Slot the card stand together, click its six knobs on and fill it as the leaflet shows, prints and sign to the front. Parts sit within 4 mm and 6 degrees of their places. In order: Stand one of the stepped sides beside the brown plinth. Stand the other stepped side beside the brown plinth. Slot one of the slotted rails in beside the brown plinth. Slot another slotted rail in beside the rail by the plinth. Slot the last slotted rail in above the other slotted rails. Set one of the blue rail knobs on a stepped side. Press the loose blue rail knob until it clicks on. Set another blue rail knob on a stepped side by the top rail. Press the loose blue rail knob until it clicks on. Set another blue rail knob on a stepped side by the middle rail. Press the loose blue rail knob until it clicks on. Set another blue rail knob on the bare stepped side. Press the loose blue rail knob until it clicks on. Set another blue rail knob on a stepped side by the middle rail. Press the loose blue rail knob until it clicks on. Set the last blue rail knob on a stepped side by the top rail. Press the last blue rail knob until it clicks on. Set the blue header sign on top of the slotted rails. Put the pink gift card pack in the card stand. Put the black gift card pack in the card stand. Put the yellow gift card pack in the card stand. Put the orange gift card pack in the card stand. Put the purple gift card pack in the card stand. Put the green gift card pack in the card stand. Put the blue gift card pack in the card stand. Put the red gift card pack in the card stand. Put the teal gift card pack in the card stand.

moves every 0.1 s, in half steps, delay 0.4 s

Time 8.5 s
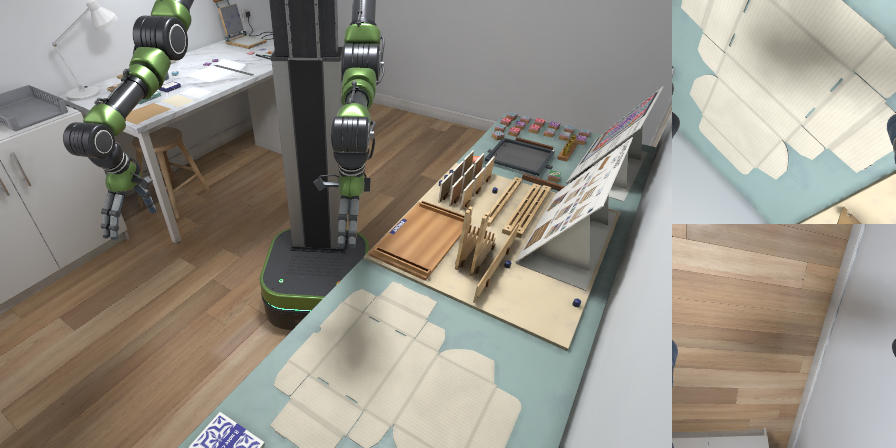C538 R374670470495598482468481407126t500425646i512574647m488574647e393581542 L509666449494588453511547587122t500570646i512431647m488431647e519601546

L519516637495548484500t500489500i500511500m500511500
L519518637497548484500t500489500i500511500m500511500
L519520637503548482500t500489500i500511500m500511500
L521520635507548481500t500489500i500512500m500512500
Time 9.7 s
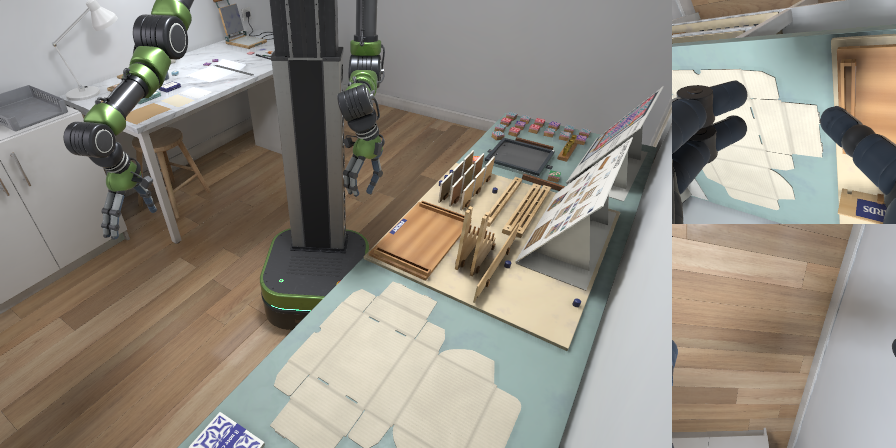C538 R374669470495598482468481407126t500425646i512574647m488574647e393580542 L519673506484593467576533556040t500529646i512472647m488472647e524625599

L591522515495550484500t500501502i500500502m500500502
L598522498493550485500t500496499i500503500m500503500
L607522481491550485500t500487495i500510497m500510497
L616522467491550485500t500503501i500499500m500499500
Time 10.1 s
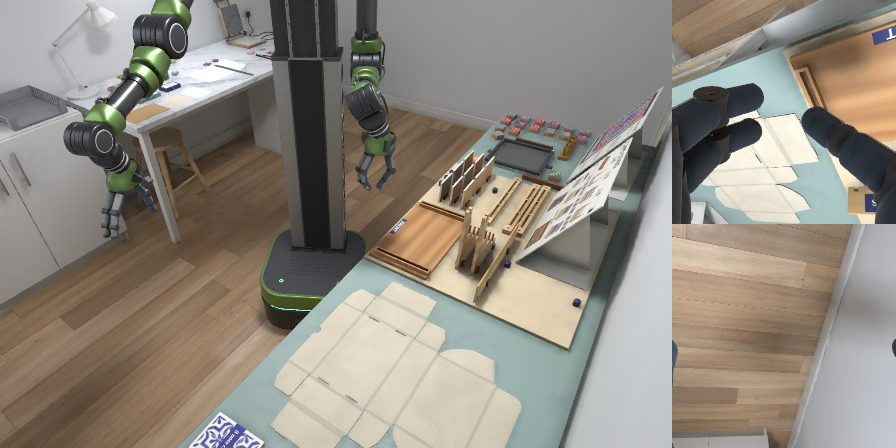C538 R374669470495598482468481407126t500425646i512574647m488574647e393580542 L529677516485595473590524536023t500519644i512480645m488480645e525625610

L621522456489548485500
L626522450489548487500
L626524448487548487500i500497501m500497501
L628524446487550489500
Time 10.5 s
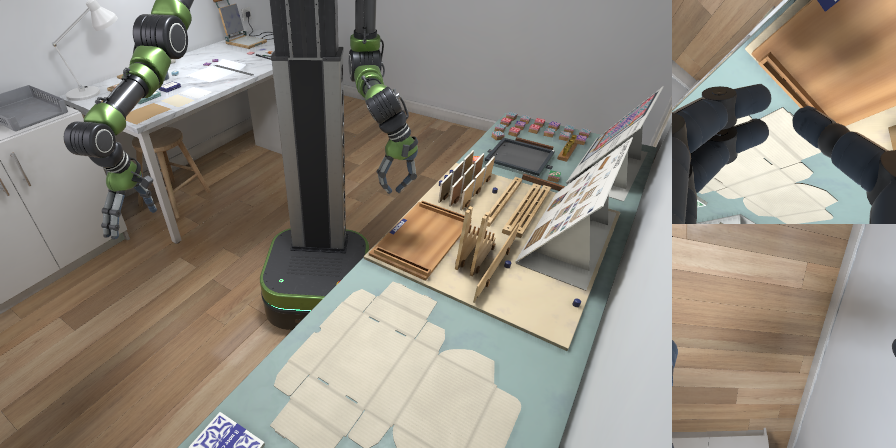C538 R374669470495598482468481407126t500425646i512574647m488574647e393580542 L544681516485595474598518508007t500511642i512486644m488486644e525625615

L628524446485550489500
L628526446485548489500
L622526448485546491500
L614528451485542493500
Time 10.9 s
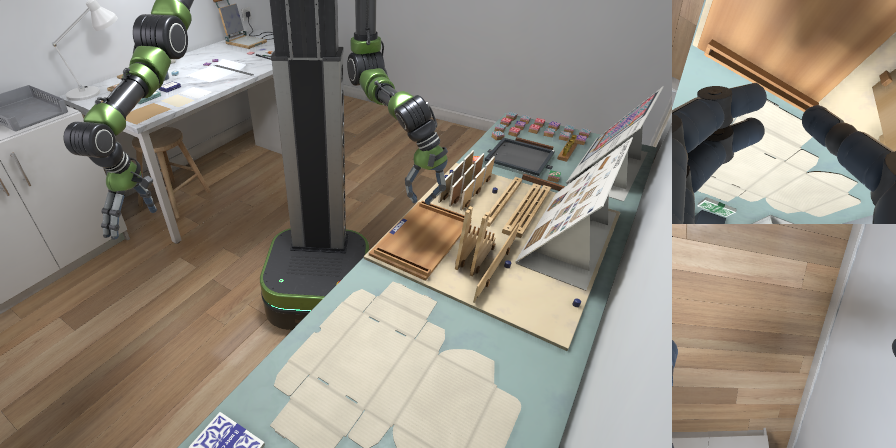C538 R374669470495598482468481407126t500425646i512574647m488574647e393580542 L563685508484595473598512481022t500520645i512481646m488481646e525625609

L595528458488536495500
L576526470490526495500
L547518482492516497500
hold
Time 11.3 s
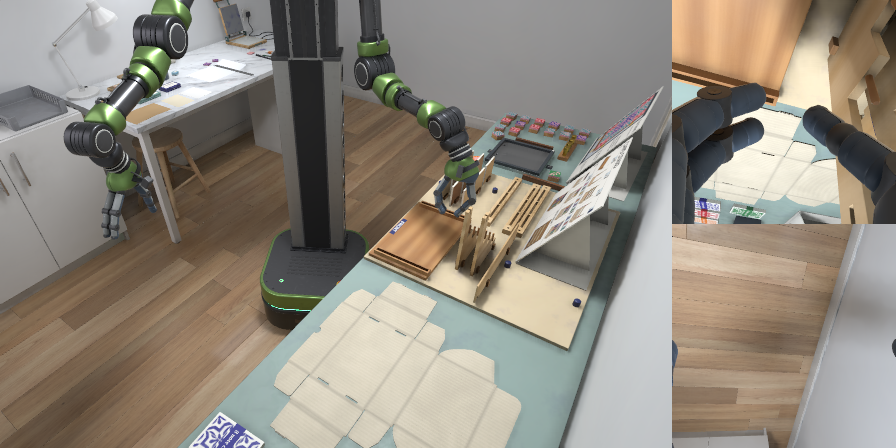C538 R374669470495598482468481407126t500425646i512574647m488574647e393580542 L582689499480594472589505455022t500520645i512481646m488481646e531625598

hold
hold
hold
hold
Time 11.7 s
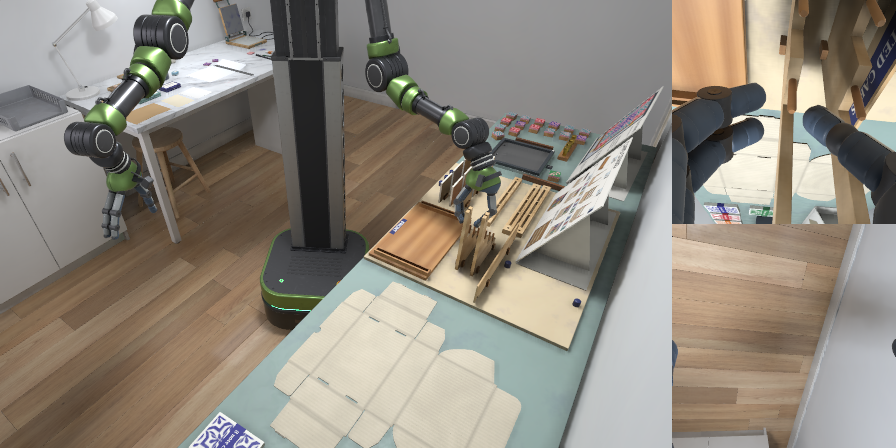C538 R374669470495598482468481407126t500425646i512574647m488574647e393580542 L593693494478593470582501443022t500520645i512481646m488481646e540622589

hold
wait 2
L498498502
hold
hold
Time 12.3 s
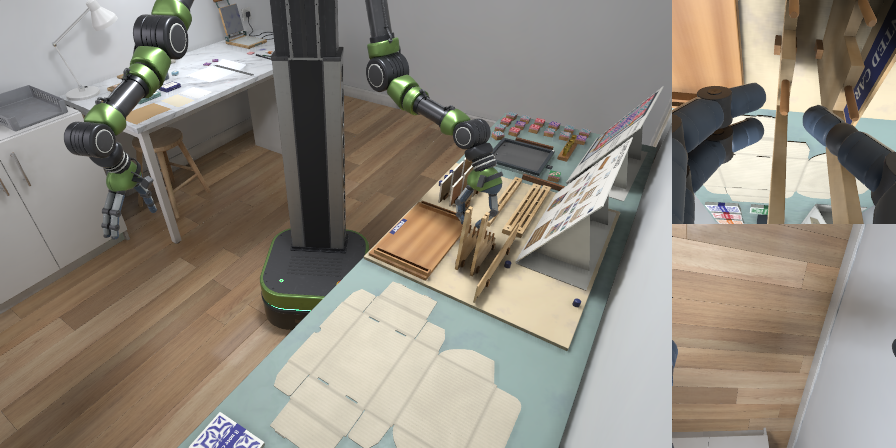C538 R374669470495598482468481407126t500425646i512574647m488574647e393580542 L594694494478593469582500442022t500520645i512481646m488481646e541622589

L496518500500502500500
L496536500
L498552500
L500552500
L500544502500500498500
L498532502
L498520502
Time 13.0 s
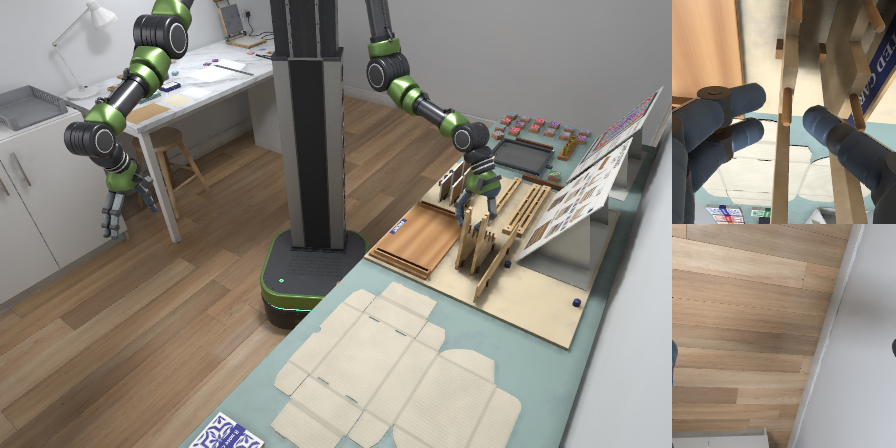C538 R374669470495598482468481407126t500425646i512574647m488574647e393580542 L593697494478593470581500442022t500520645i512481646m488481646e541622588

hold
L500502502
hold
hold
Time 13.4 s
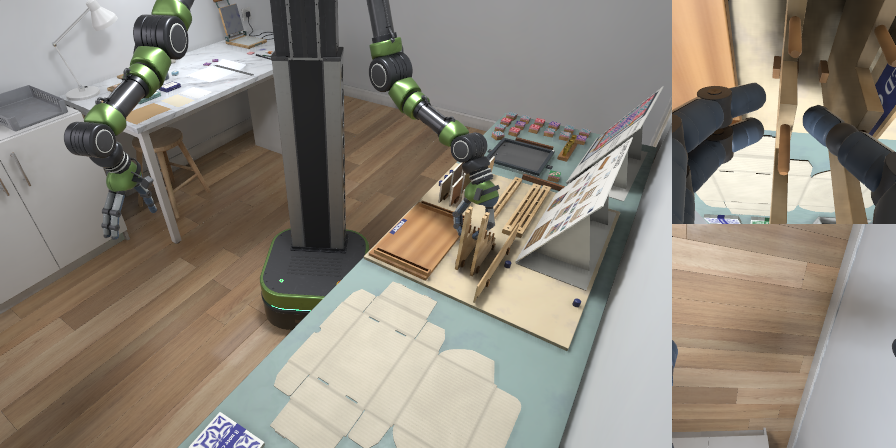C538 R374669470495598482468481407126t500425646i512574647m488574647e393580542 L593704494478593470581500442022t500520645i512481646m488481646e542621586

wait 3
L500496504
hold
hold
L500498502
hold
hold
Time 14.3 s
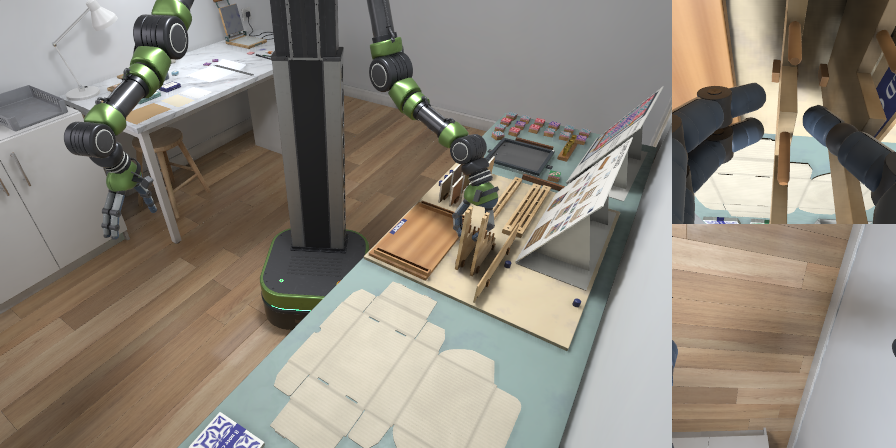C538 R374669470495598482468481407126t500425646i512574647m488574647e393580542 L593705494479593470581500442022t500520645i512481646m488481646e543621585

Lt500495500i500504500m500504500
hold
Li500504500m500504500
Lt500495500i500504500m500504500
Lt500495500i500504500m500504500
Li500504500m500504500
Lt500495500i500504500m500504500
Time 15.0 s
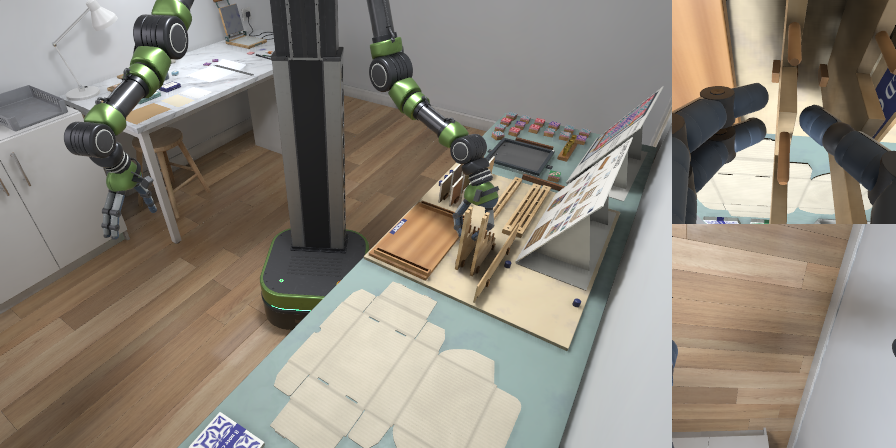C538 R374669470495598482468481407126t500425646i512574647m488574647e393580542 L594705494478593470581500442017t500517645i512483646m488483646e543621586

Lt500501500i500504500m500504500
Lt500495498i500504499m500504499
Lt500484492i500511495m500511495
Lt500473485i500518491m500518491
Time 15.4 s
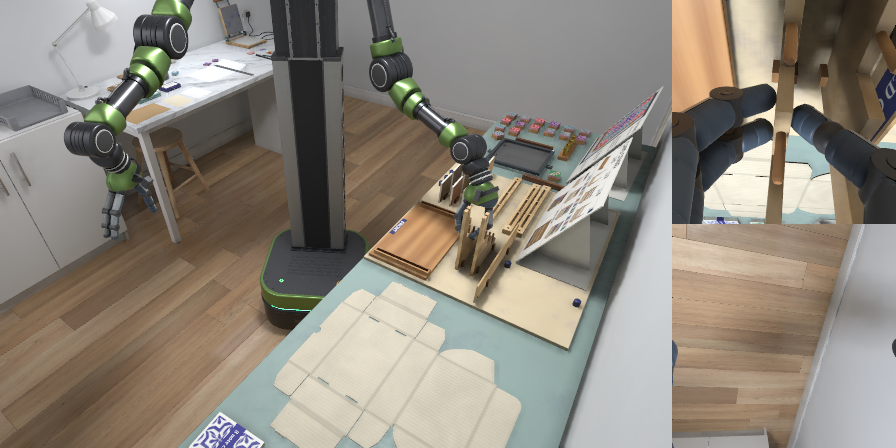C538 R374669470495598482468481407126t500425646i512574647m488574647e393580542 L594705494479593470581500442007t500512646i512488646m488488646e543621586

Lt500473483i500520489m500520489
L498484502t500473484i500521489m500521489
L496460502500496502500
L488444501500488504500t500475485
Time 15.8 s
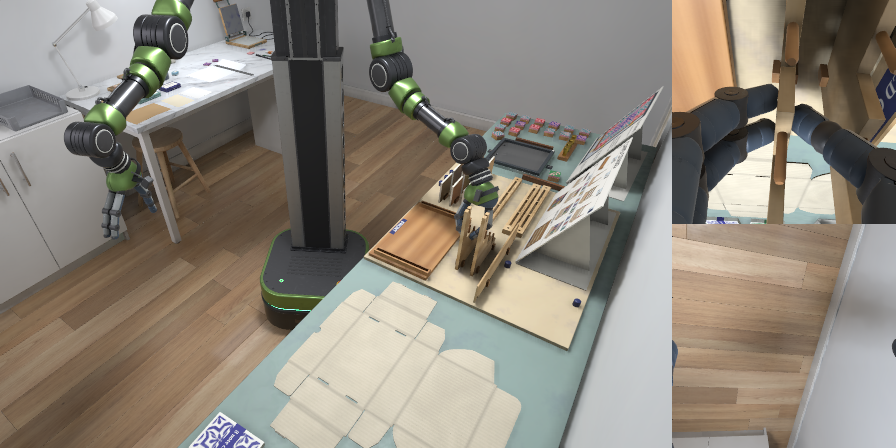C538 R374669470495598482468481407126t500425646i512574647m488574647e393580542 L594705494478593470581500442004t500510645i512489646m488489646e543621586

L476446500503474508500
L466458501503462510500
L460470499503456512500
L458480499503452512500
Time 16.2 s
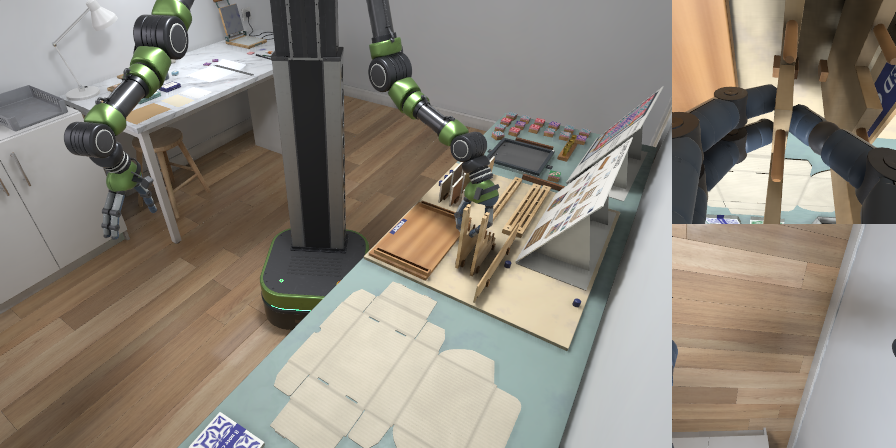C538 R374669470495598482468481407126t500425646i512574647m488574647e393580542 L593702494478593470582500442003t500509644i512490646m488489646e542621586

L458484497501452514500
L458488499501452514500
L458490499499452514500
L458490497499452512500
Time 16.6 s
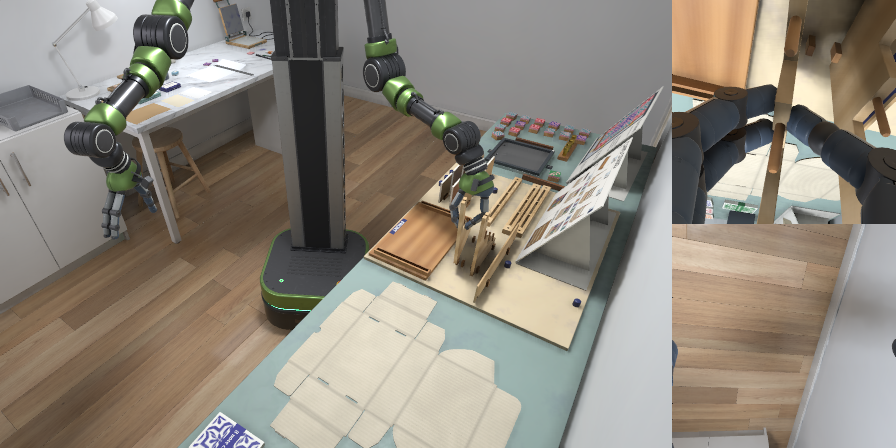C538 R374669470495598482468481407126t500425646i512574647m488574647e393580542 L588695494479592467591506459002t500509644i512490646m488489646e538623590

L456492500497450512500
L458492499497450512500
L456494500497450512500t500476486m500523488
L458492499495452512500
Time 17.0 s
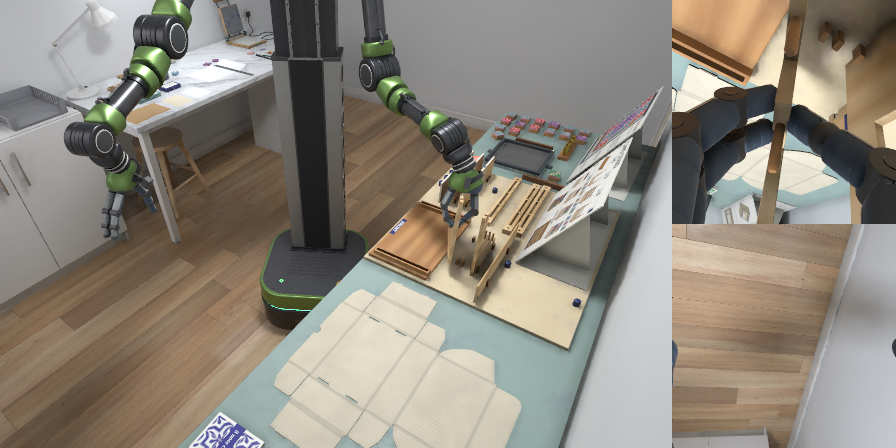C538 R374669470495598482468481407126t500425646i512574647m488574647e393580542 L582694493482591462598513484002t500509644i512490646m488489646e535623592

L458492499495452512500
L458494499493452513500
L456494500493452513500
L456494500493452511500
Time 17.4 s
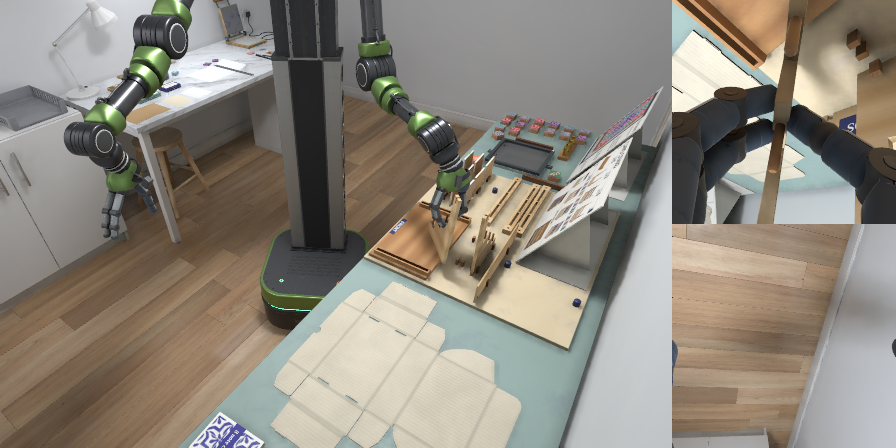C538 R374669470495598482468481407126t500425646i512574647m488574647e393580542 L575693492487589457598519510002t500509644i512490646m488489646e532624593

L456492500493452511500
L456494500491452511500
L456496500491452511500
L458498499491452509500
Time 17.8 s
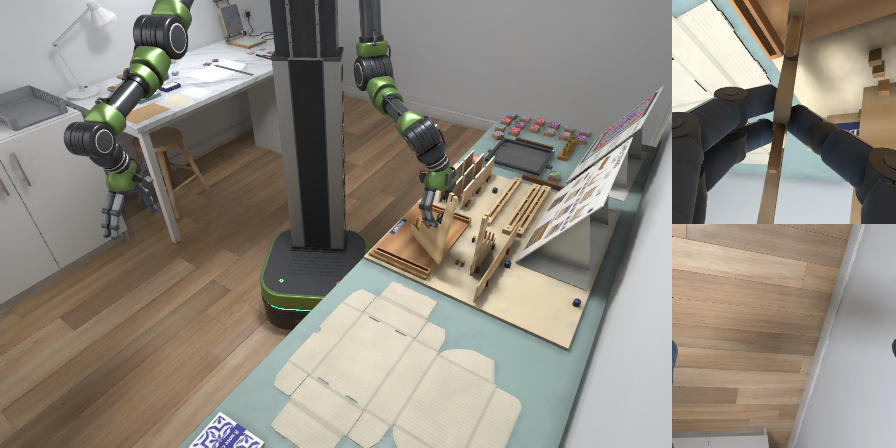C538 R374669470495598482468481407126t500425646i512574647m488574647e393580542 L568692492493587451590526534002t500509644i512490646m488489646e530624595

L458502499491452509500
L460510499491456507500
L466522499491464507500
L474524500492474505500
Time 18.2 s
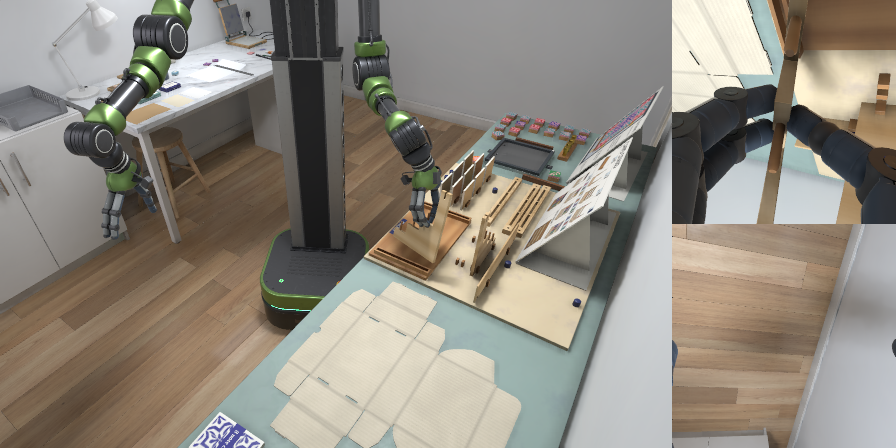C538 R374669470495598482468481407126t500425646i512574647m488574647e393580542 L562691491502584446577533555002t500509644i512490646m488489646e528624595

hold
hold
L498502502
hold
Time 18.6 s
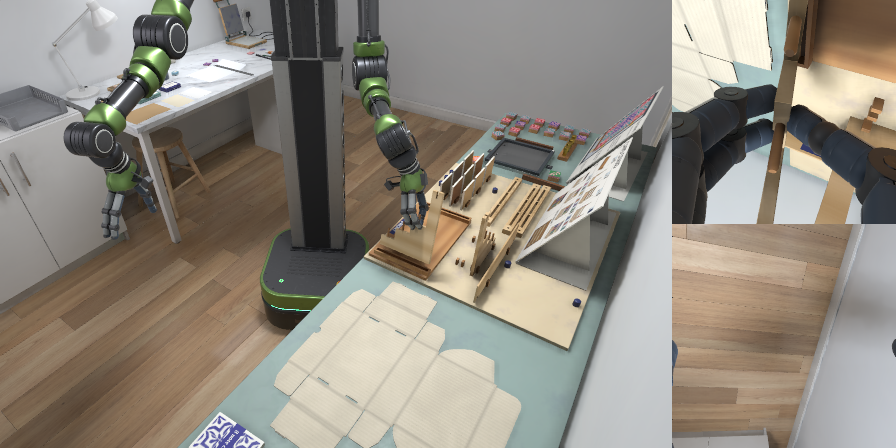C538 R374669470495598482468481407126t500425646i512574647m488574647e393580542 L556693491512582444561538569002t500509644i512490646m488489646e527624595

hold
hold
L504494504498496504500
L506494504496494506500
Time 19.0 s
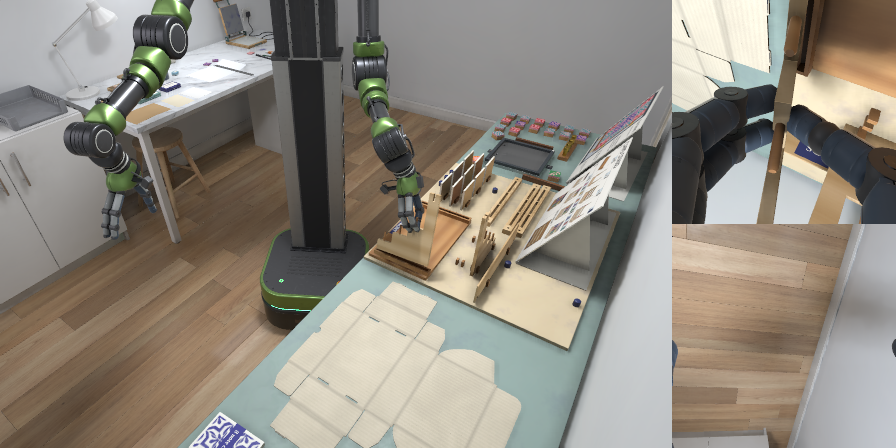C538 R374669470495598482468481407126t500425646i512574647m488574647e393580542 L554695491514581443558540571002t500509644i512490646m488489646e527624594

L506500504
L504508504t500477487i500522489m500524488
L502510504
L502510506
L502506506502500500500
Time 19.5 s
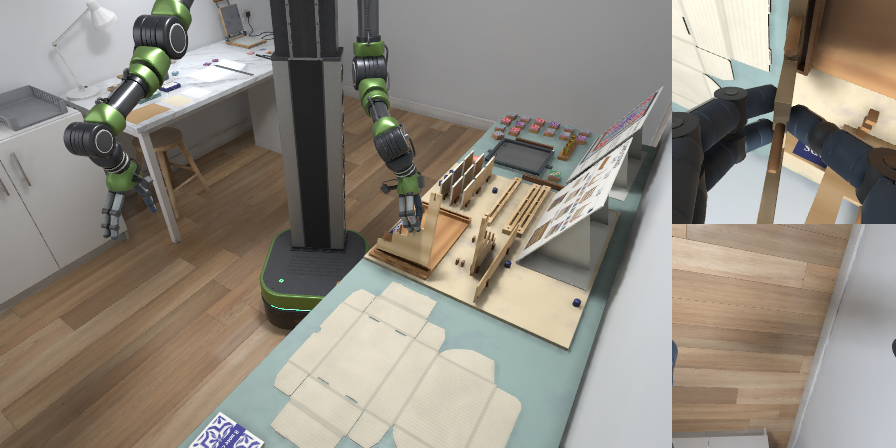C538 R374669470495598482468481407126t500425646i512574647m488574647e393580542 L555695491513581443556542572002t500509644i512490646m488489646e527624594

L500504506504500496500
L494500494515498489500
L484496481525498482500
L476494470532498475500
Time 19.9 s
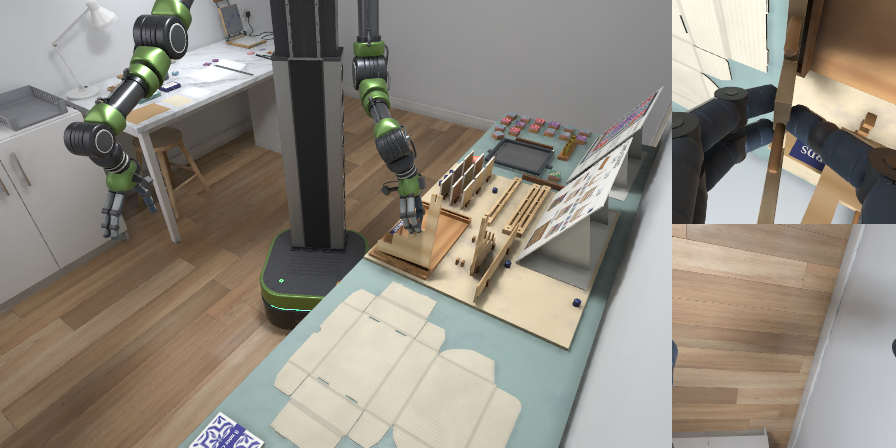C538 R374669470495598482468481407126t500425646i512574647m488574647e393580542 L555696491513581442555543572002t500509644i512490646m488489646e527624595

L469496468536498475500
L472498472534498477500
L476500476529498484500
L489504485521498492500
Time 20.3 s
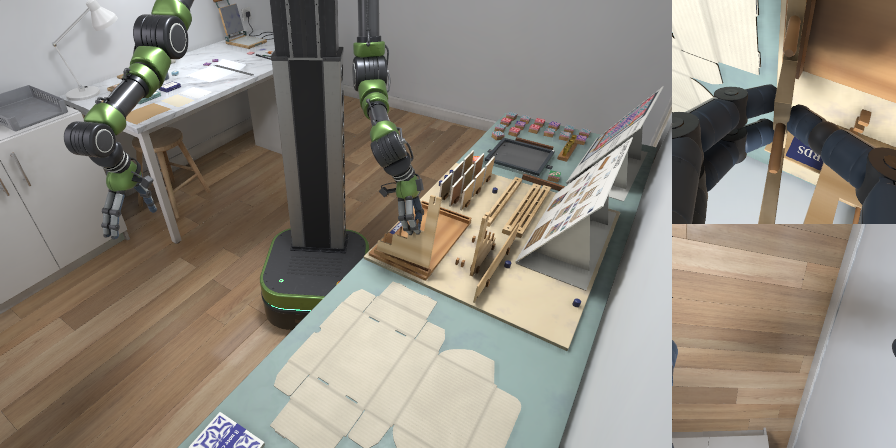C538 R374669470495598482468481407126t500425646i512574647m488574647e393580542 L554697490518584449556533576002t500509644i512490646m488489646e527624591

L497508490514498501500
L506512494511500507500
L510514495509500509500
L510512497
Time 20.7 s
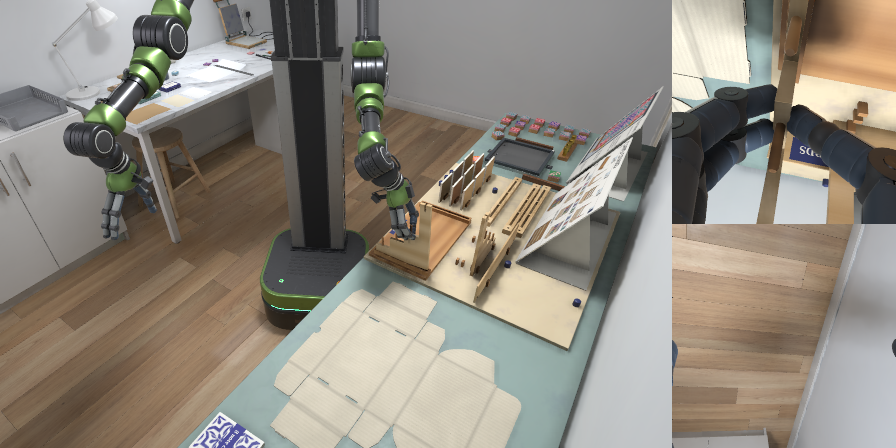C538 R374670470495598482468481407126t500425646i512574647m488574647e393580542 L550697486529589465558513580002t500509644i512490646m488489646e525620576

L506510498502500506500
L504506500
hold
hold
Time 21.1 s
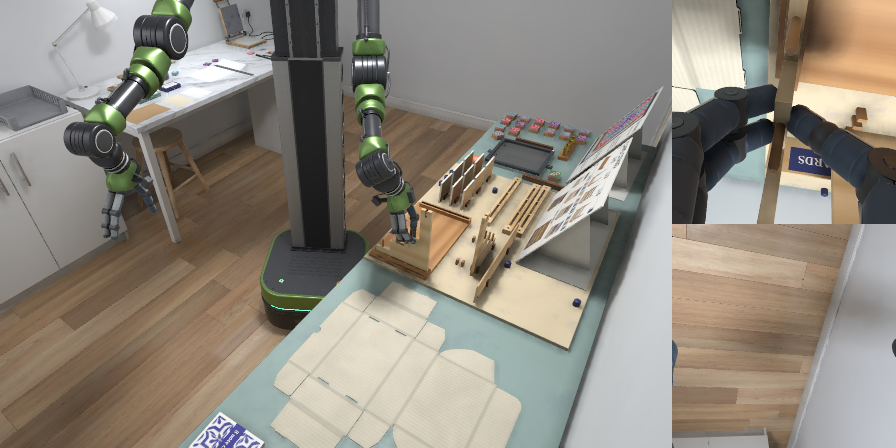C538 R374669470495598482468481407126t500425646i512574647m488574647e393581542 L551699484527592471558509581002t500509644i512490646m488489646e525617568

hold
hold
Lt500477488i500522488m500524487
Lt500483492i500517492m500519491
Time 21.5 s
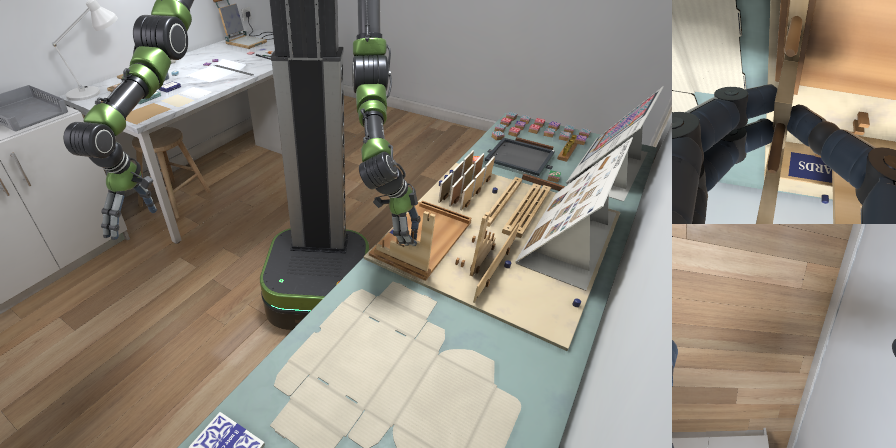C538 R374669470495598482468481407126t500425646i512574647m488574647e393580542 L552700484525592471558510581002t500509644i512490646m488489646e526616567

Lt500494498i500506498m500507498
Lt500501500i500499500m500499500
Lt500502500i500498500m500498500
Lt500503500i500497500m500497500
Lt500503500i500496500m500496500
Lt500509500i500493500m500493500
Lm500495500
Lt500506501
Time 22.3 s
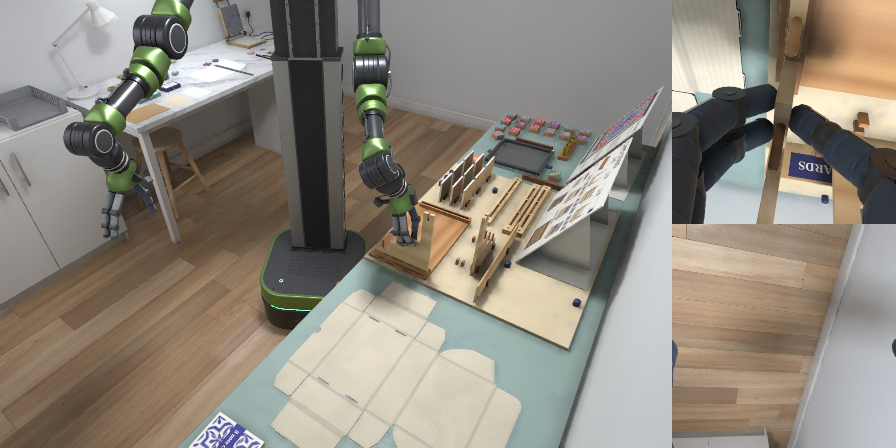C538 R374669470495598482468481407126t500425646i512574647m488574647e393580542 L552700484525592471558510581007t500511645i512488646m488487647e526616567

hold
L500494502m500499500
L500468502
L502442506500502500500
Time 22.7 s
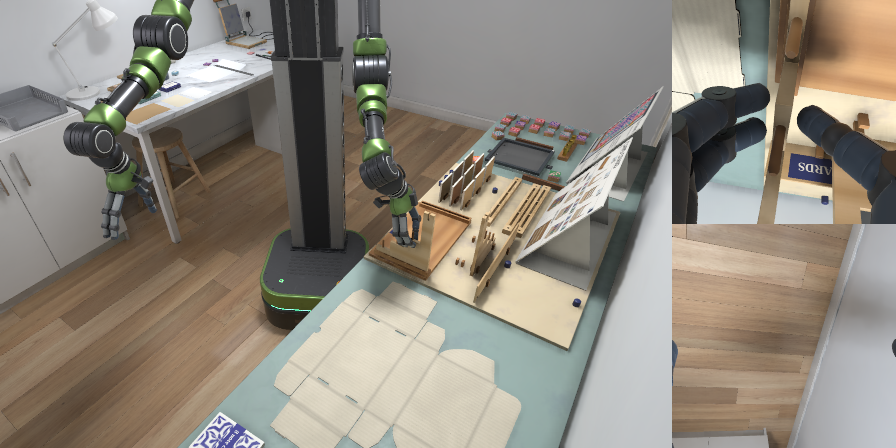C538 R374669470495598482468481407126t500425646i512574647m488574647e393581542 L552701484525592471558510581019t500518645i512482646m488481647e526616567

L514430525502514500500
L528434548504526500500
L542452571504538502500
L549472580504546502500
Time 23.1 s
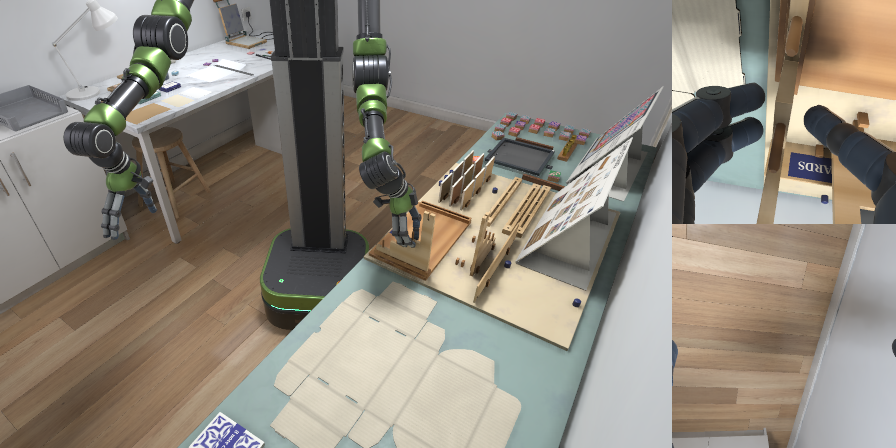C538 R374669470495598482468481407126t500425646i512574647m488574647e393581542 L552700484525592471558510581023t500521646i512480646m488480647e526616567

L553488582504550500500
L554496578506550500500
L556500570506550498500
L555500560506552498500
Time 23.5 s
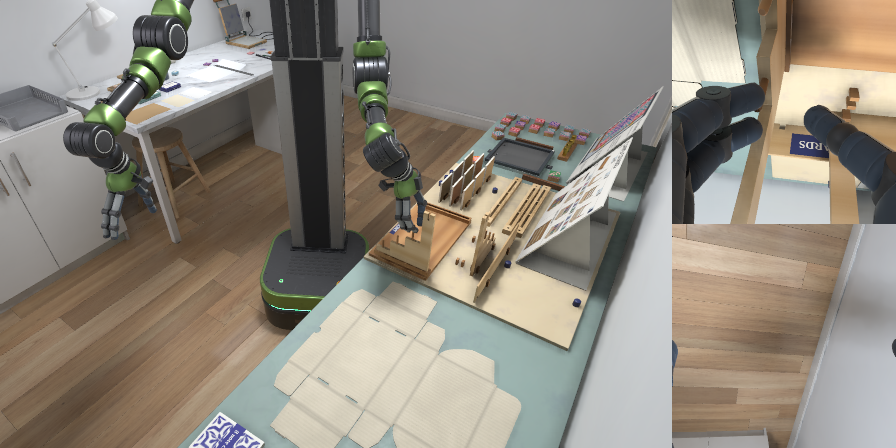C538 R374669470495598482468481407126t500425646i512574647m488574647e393581542 L555690489521593470566509574024t500521646i512480646m488480647e527620578

L556500550504552498500
L557500542504552498500
L559500531504550498500
L558500521504550498500
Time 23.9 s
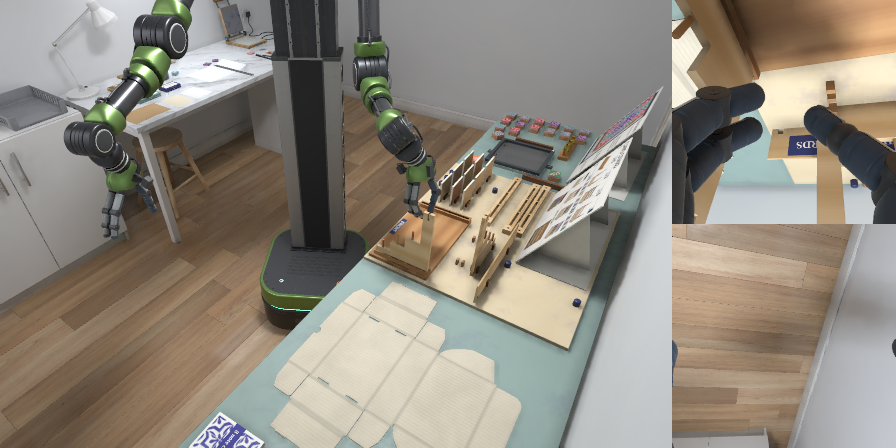C538 R374669470495598482468481407126t500425646i512574647m488574647e393580542 L563688501512594468584508554024t500521646i512480646m488480647e528624594

L559500509504550496500
L560500499504552496500
L561500489504552496500
L563500481504552496500
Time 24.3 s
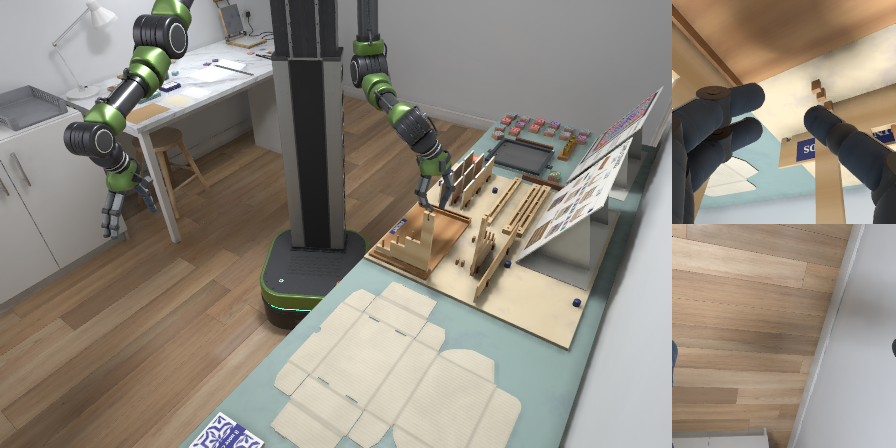C538 R374669470495598482468481407126t500425646i512574647m488574647e393580542 L572689507504595468596506529024t500521646i512480646m488480647e527625602

L562500471504550496500
L563498461504550494500
L564500449502550494500
L565500441502550494500
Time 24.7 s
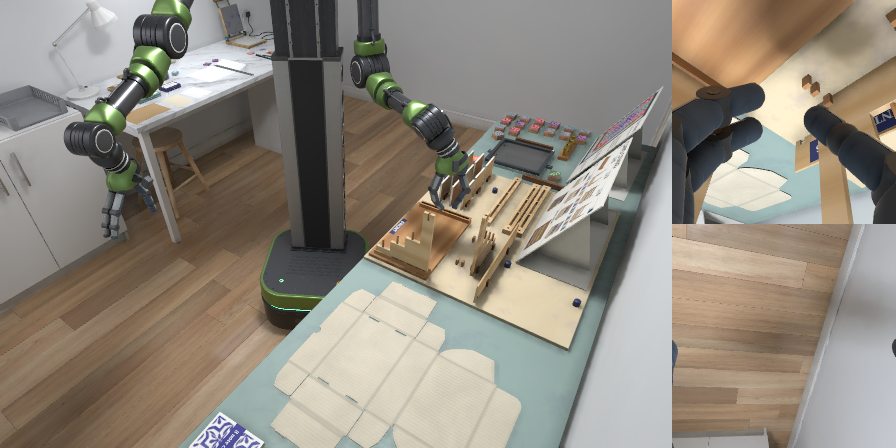C538 R374669470495598482468481407126t500425646i512574647m488574647e393580542 L580689508496596471600504501024t500521646i512480646m488480647e528625602

L565502433502550496500
L563506431502548496500
L553514438502542496500
L540520453500532496500
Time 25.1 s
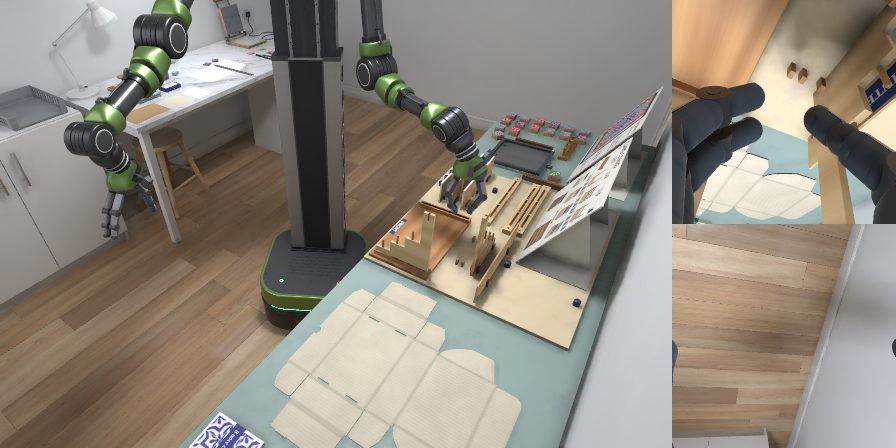C538 R374669470495598482468481407126t500425646i512574647m488574647e393580542 L590689502491596475597502474024t500521646i512480646m488480647e534624594

L526518472500520496500
hold
hold
hold
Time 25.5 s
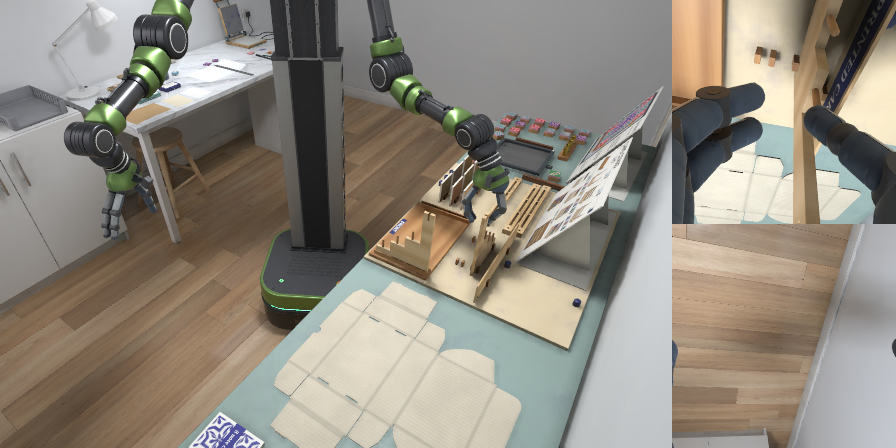C538 R374669470495598482468481407126t500425646i512574647m488574647e393580542 L600691491486597479586501450024t500521646i512480646m488480647e544620582

hold
hold
hold
hold
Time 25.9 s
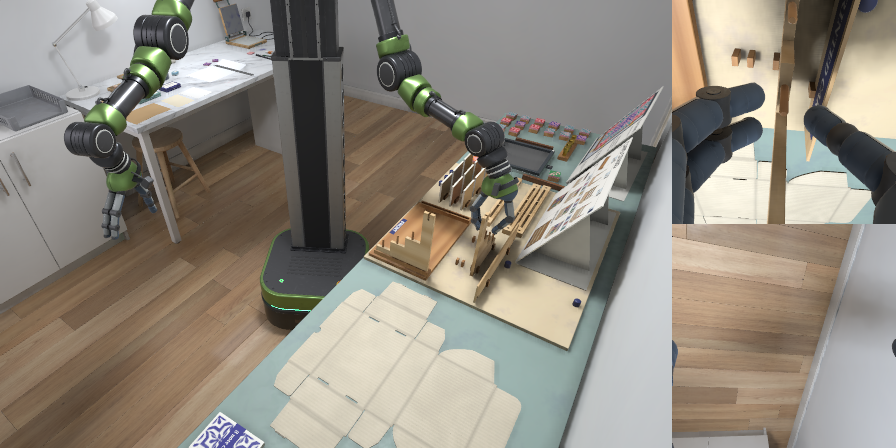C538 R374669470495598482468481407126t500425646i512574647m488574647e393580542 L603693487486597481582500442024t500521646i512480646m488480647e548617577

L496520498500502500500
L496540498
L496554498
L498554500
L498544500
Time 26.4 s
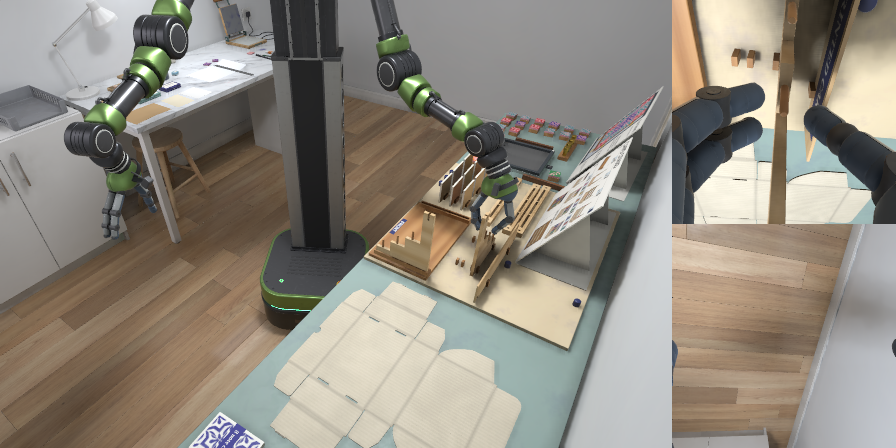C538 R374669470495598482468481407126t500425646i512574647m488574647e393580542 L603693487486597480582500442024t500521646i512480646m488480647e548617577

L498532502
L500518502
hold
hold
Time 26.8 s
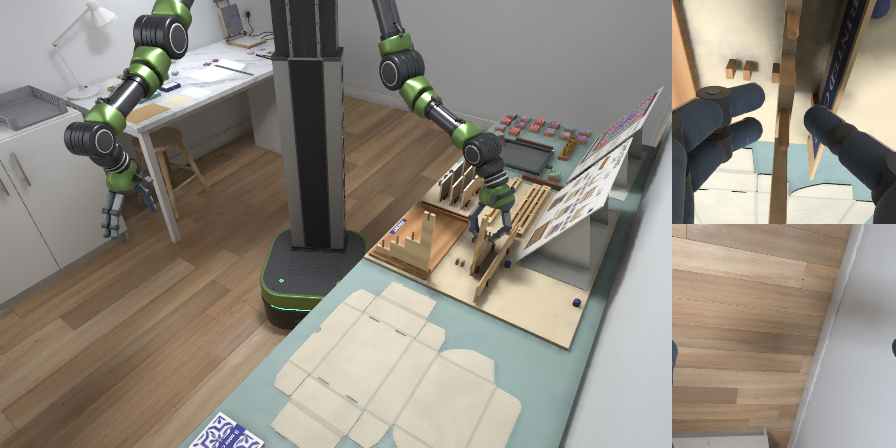C538 R374669470495598482468481407126t500425646i512574647m488574647e393580542 L603702487486597481581500442024t500521646i512480646m488480647e549616574

hold
hold
Lt500496500i500504500m500504500
Lt500495500m500505500
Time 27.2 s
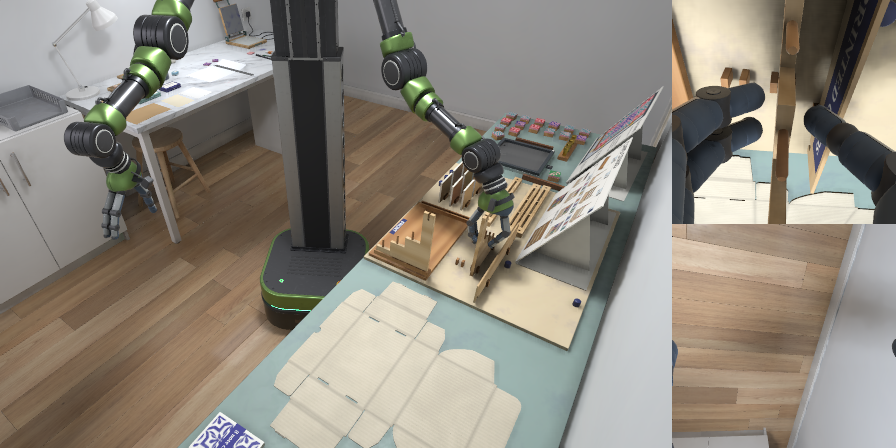C538 R374669470495598482468481407126t500425646i512574647m488574647e393580542 L603705487486597481581500442024t500521646i512480646m488480647e551615573

Lt500495500i500504500m500505500
Lt500495500i500504500m500505500
Lt500495500i500504500m500505500
Lt500495500i500504500m500505500
Lt500495500i500504500m500505500
Lt500499500i500504500m500501500
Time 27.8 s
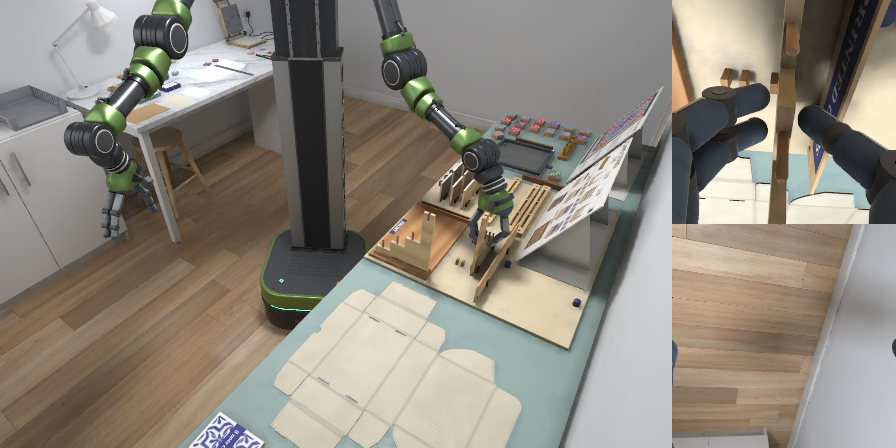C538 R374669470495598482468481407126t500425646i512574647m488574647e393580542 L603705487486597481581500442016t500516646i512484646m488484647e551615573

Li500502500
L498498502t500488495i500507497m500509496
Lt500478488i500515493m500518492
Lt500471482i500521489m500524488
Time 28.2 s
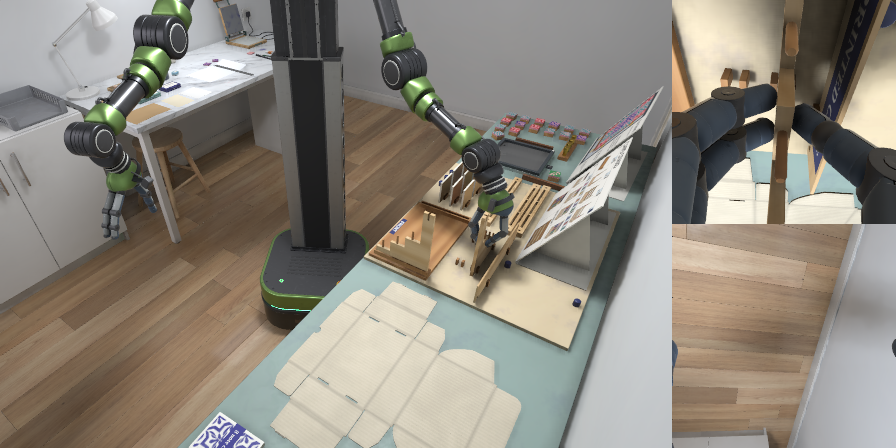C538 R374669470495598482468481407126t500425646i512574647m488574647e393580542 L603705487486597481581500442006t500512646i512488647m488488647e551615573

L498492502t500473483i500521489
L496470506500498502500t500474484
L493448511500494502500
L482442528500480506500
L469450545503468508500
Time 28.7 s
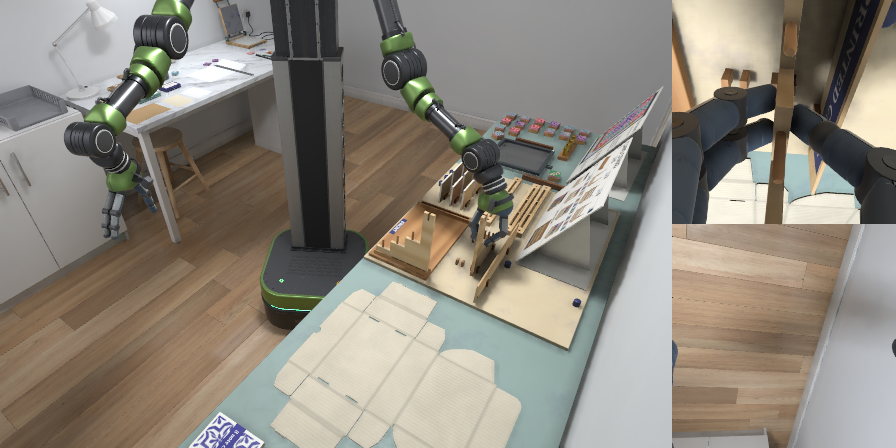C538 R374669470495598482468481407126t500425646i512574647m488574647e393580542 L602705487486597481581500442003t500509645i512489646m488489647e551615573

L461464559503458512500
L457474564503454512500
L455482566501452512500
L455488566501450514500
